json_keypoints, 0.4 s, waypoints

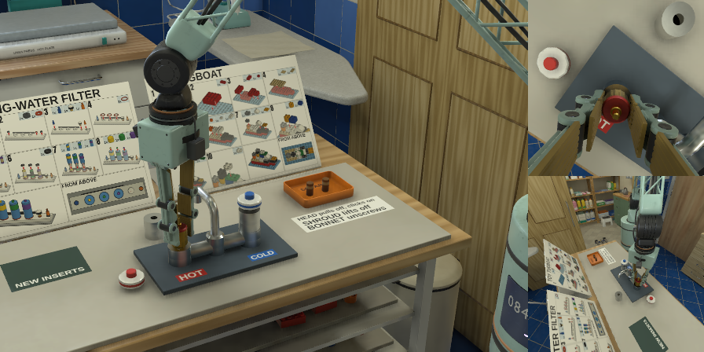R 658 -444 102, 0 0 -100, -88 -48 0, 33. Camera 1171 810 886, -44 -78 -44, -87 49 1
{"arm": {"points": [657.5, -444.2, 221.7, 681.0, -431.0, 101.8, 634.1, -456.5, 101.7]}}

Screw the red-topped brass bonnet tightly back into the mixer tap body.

{"arm": {"points": [658.5, -444.1, 218.6, 668.7, -445.6, 98.7, 648.8, -442.0, 98.6]}}
